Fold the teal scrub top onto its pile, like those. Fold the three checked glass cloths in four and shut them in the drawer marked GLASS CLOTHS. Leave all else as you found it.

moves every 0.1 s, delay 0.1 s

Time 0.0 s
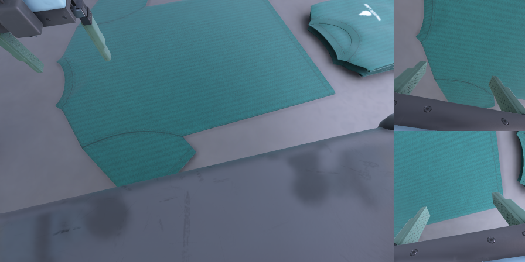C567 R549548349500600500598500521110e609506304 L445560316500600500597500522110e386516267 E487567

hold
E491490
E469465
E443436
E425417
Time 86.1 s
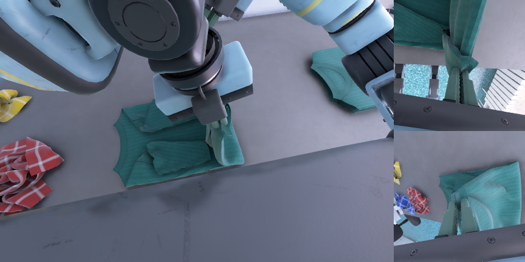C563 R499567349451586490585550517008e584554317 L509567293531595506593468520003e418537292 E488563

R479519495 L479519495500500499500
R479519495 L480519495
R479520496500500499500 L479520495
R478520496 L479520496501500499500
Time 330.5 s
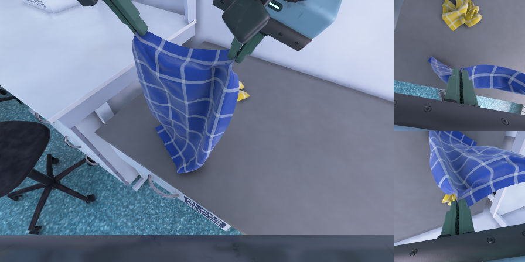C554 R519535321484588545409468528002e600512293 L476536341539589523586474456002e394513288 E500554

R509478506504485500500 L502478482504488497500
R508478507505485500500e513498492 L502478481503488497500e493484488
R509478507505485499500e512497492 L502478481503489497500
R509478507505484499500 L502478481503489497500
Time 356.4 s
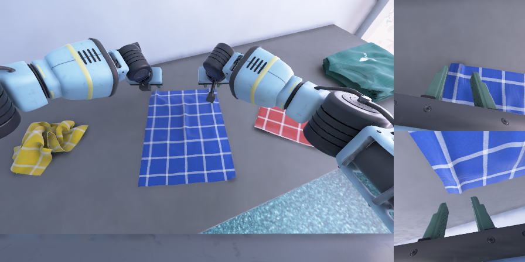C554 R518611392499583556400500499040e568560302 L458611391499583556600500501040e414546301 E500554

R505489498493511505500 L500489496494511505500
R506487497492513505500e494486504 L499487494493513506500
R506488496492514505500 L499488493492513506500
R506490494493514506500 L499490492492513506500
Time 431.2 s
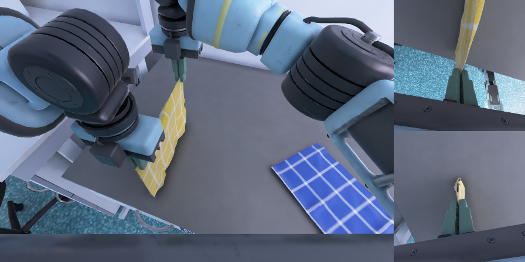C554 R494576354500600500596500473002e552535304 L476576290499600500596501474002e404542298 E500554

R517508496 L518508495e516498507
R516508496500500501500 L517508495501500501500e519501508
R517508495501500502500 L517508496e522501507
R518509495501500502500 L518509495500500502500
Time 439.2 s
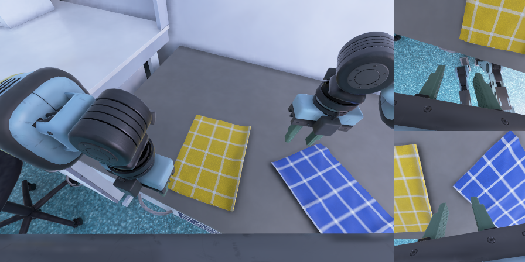C554 R567591314500600500598500482040e631548272 L477593285499600500594501465050e402549296 E500554

B464465552
B463463554
B463462555
B463462555
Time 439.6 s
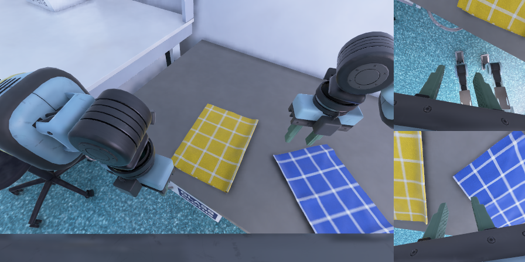C554 R567591314500600500598500482040e631548273 L477593285499600500594501465050e402549292 E500554

B464464553
B466466550
B468469546
B472473541
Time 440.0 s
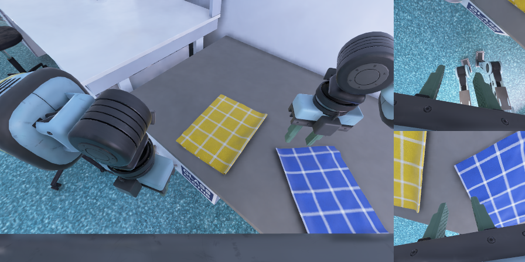C554 R567591314500600500598500482040e630548273 L477593285499600500594501465050e402549296 E500554

B476477535
B481482527
B487487519
B492492512
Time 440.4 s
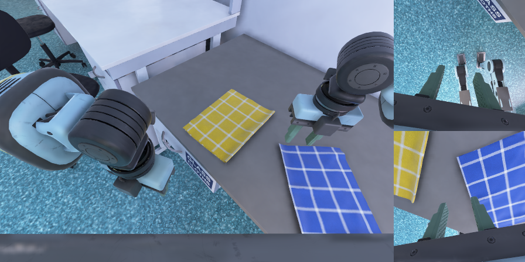C554 R567591314500600500598500482040e630548273 L477593285499600500594501465050e401549295 E500554

hold
hold
hold
hold
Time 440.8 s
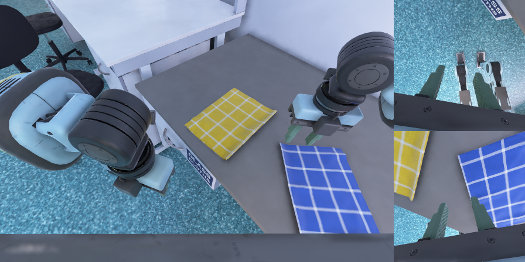C554 R567591314500600500598500482040e631548272 L477593285499600500594501465050e402549296 E500554

hold
hold
hold
L496503506505505501500
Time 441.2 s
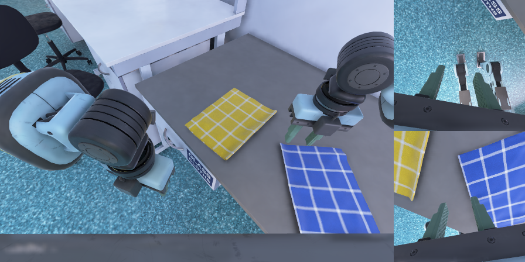C554 R567591314500600500598500482040e630548272 L477593285499600500594501465050e402549296 E500554

L493507512509510502500
L492508514510512502500
L493508514511512502500
L493509514511512503500
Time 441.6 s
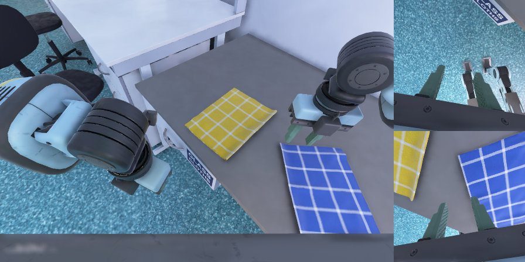C554 R567591314500600500598500482040e630548272 L474596290498599511589507455050e400549295 E500554

L493509515511512503500
L493509514511512502500
L493509514511512502497
L493509514511512502500
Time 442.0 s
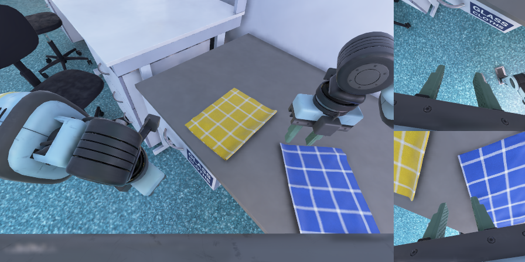C554 R567591314500600500598500482040e630548272 L471600297498595530577521440050e396549292 E500554

L494510514511512502500
L494510514511512503500
L495510513511512503500
L495511513511512502500
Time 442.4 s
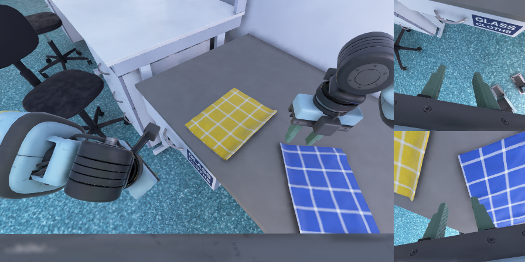C554 R567591314500600500598500482040e630548272 L468605303501589546564534431047e391551289 E500554

L495511513510512502500
L495511513510512502500
L495511514511512502500e488501490
L495511514511512502500
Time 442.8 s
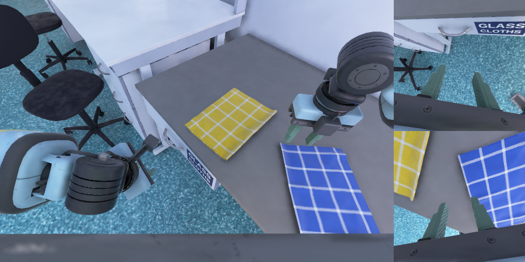C554 R567591314500600500598500482040e630548272 L466610309508581558549548427047e386552285 E500554

L496511513511512502497
L496512512511512502497
L496512513511512502500
L496512512511512502500
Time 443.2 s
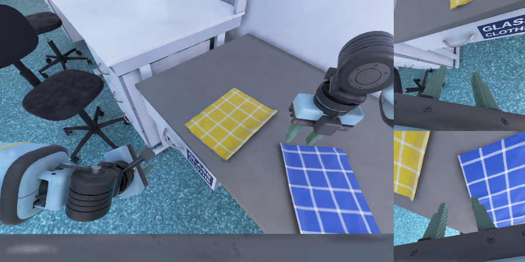C554 R567590314500600500598500482040e630548272 L464615315517571569534561429044e380554279 E500554

L496512512511512502500
L497513512511512502500
L498513513511512502500
L499513513510512502500e497502495
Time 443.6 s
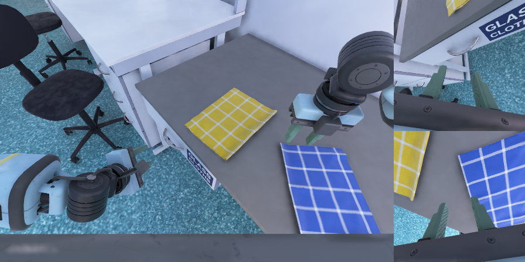C554 R567590314500600500598500482040e630548272 L463620321528559576519574435044e377557274 E500554

L500514513510512502500
L501515514511512502500
L501516513511512503500
L502515514511512502500
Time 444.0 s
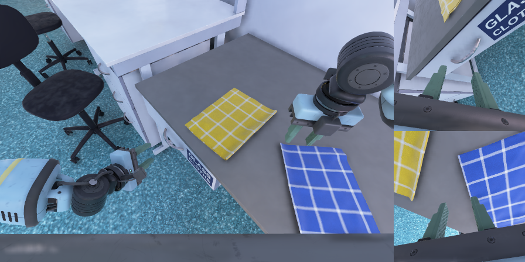C554 R567591314500600500598500482040e630548272 L463627327540548578505584446044e376560273 E500554

L503516514511512502500
L504517514510512502500
L504517514510512502500
L504518514511512503500e510514503
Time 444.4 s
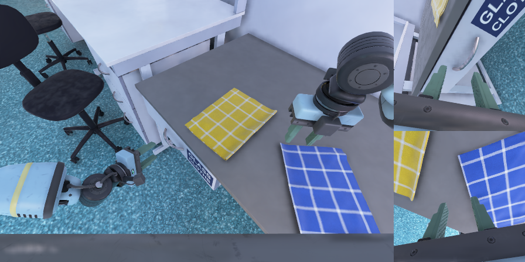C554 R567591314500600500598500482040e630548272 L464633332552538577495591458044e378565272 E500554

L504519514511512503500e512514505
L505519514511512502500e514515506
L504518513510511502500
L503510508506507501500
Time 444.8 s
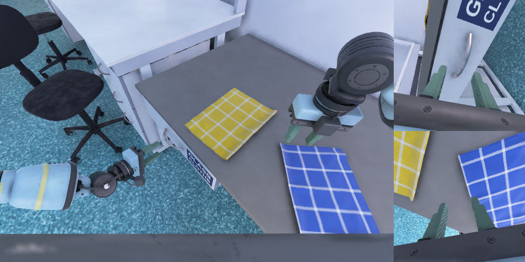C554 R567591314500600500598500482040e630548272 L466642339564528572485596476044e383572274 E500554

hold
hold
hold
L500500500
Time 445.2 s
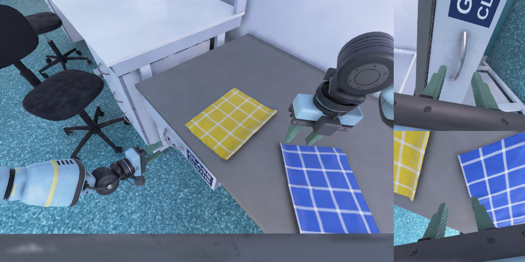C554 R567591314500600500598500482040e630548272 L466644341568525569483597482044e386573275 E500554

hold
L502501503500500500497
L507503508
L511505512
L512505512500500501500
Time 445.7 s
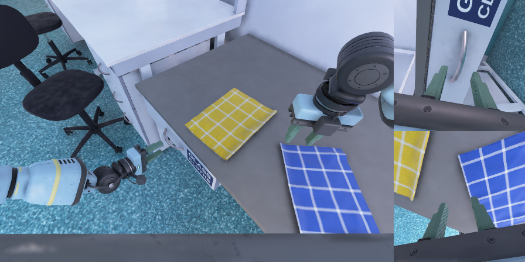C554 R567591314500600500598500482040e630548272 L468645343568525569483597482041e389575277 E500554

L511505512501500501495
L510505513
L511505513
L511505513
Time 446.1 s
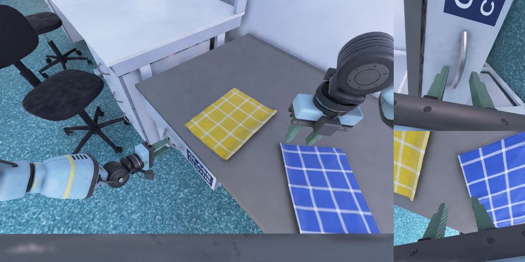C554 R567591314500600500598500482040e630548272 L473647349568524569482597483036e395577280 E500554

L508505509
L504502504
L501501501500500500497
L500500500
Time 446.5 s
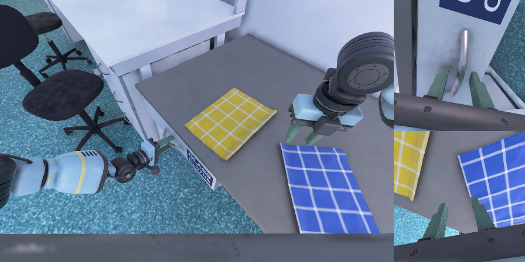C554 R567591314500600500598500482040e630548272 L476649352568525569482597483036e398579282 E500554

hold
hold
hold
L500500500500499500467
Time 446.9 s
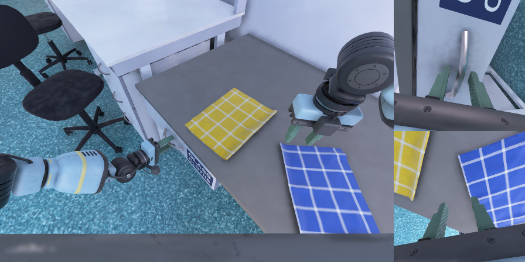C554 R567591314500600500598500482040e630548272 L476649352568525569482597483033e398579282 E500554

hold
hold
hold
hold
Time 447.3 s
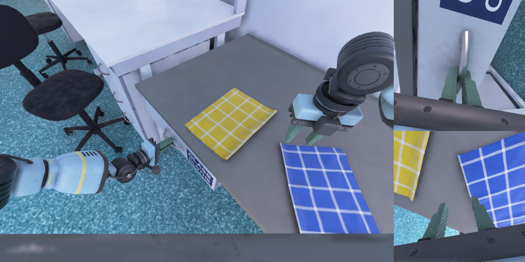C554 R567591314500600500598500482040e630548272 L476649352567524570482597484010e398579282 E500554

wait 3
L499501499
L497501498
L495501496
L493501495
L491501493
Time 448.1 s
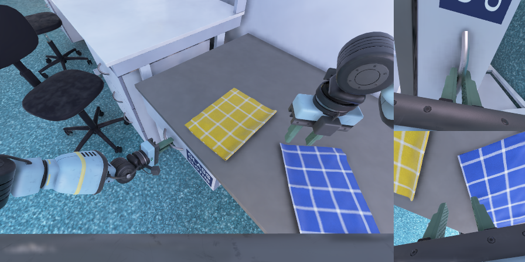C554 R567591314500600500598500482040e630548272 L476648352567524570482597484010e397579281 E500554

L487501490
L484501487
L481501486
L481501486
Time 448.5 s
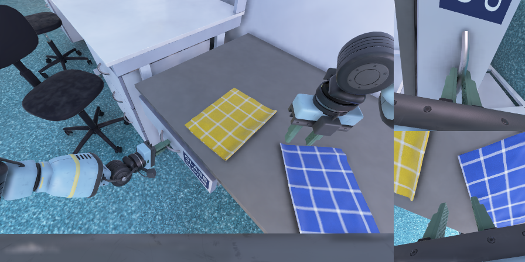C554 R567591314500600500598500482040e630548272 L471649348568524570482597484010e393578279 E500554

L481501487
L480501486
L478501485
L476501484
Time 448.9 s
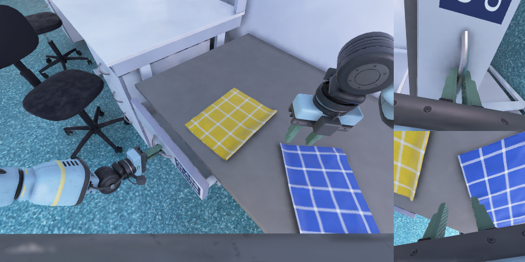C554 R567591314500600500598500482040e630548272 L463649342568524570482597484010e387576274 E500554

L475501484
L475501484
L475501484
L475501484
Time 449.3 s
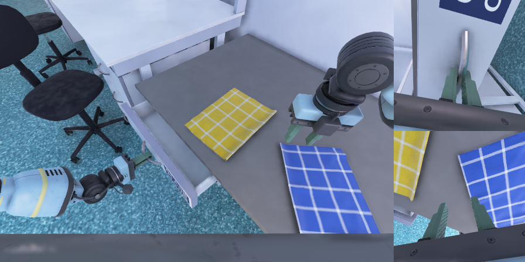C554 R567591314500600500598500482040e630548272 L454649334568524569482597484010e380573269 E500554

L475501485
L474501485
L474501485499499500500
L474501485
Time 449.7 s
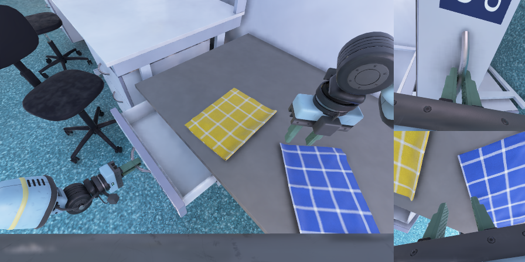C554 R567591314500600500598500482040e630548273 L444649327568524569482597484010e374571264 E500554

L475501486
L476501487
L478501489498498500500
L480500491
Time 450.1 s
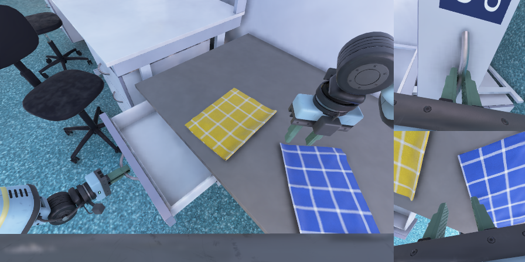C554 R567591314500600500598500482040e630548273 L436649320568525569481597484010e370568259 E500554

L483500493499497500500
L486500495499497500500
L489500497
hold
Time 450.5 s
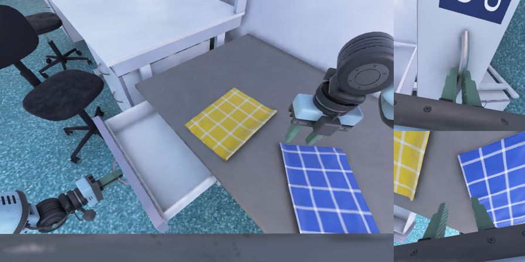C554 R567591314500600500598500482040e630548273 L432649317567525570481597483010e368567256 E500554

hold
hold
L495500501
L493500500
L491500499
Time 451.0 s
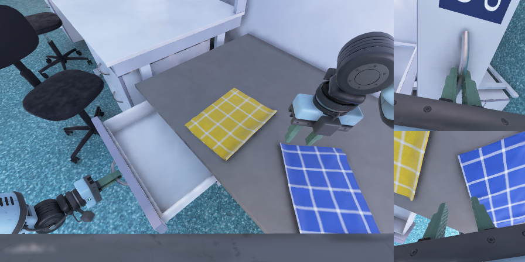C554 R567591314500600500598500482040e630548272 L431649316567525570481597483010e368566255 E500554

L491500498
L491500499
L492500499
L492500499
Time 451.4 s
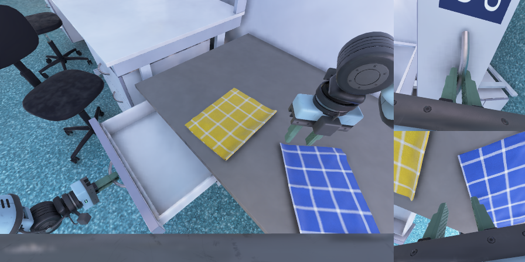C554 R567591314500600500598500482040e630548273 L429649315567525570481597483010e367566254 E500554

L491500498
L491500498
L491500498
L491500499
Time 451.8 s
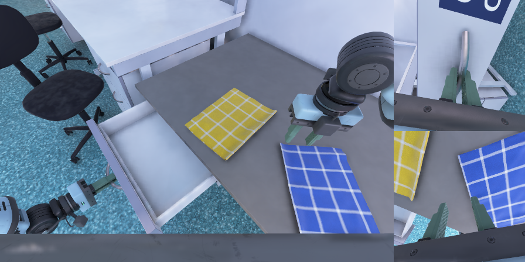C554 R567591314500600500598500482040e630548272 L427649313567525570481597483010e366565253 E500554

L491500499
L492500499
L492500499e497499493
L492500498e497500492
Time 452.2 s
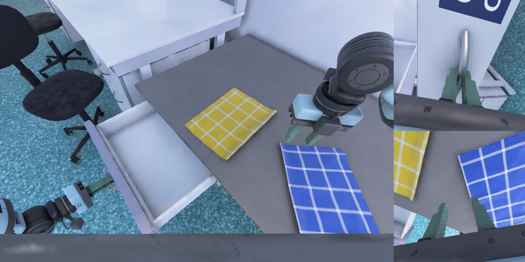C554 R567591314500600500598500482040e630548272 L425649312567525570481597483010e366565252 E500554

L491500498e497499493
L491500498
L492500498
L492500499
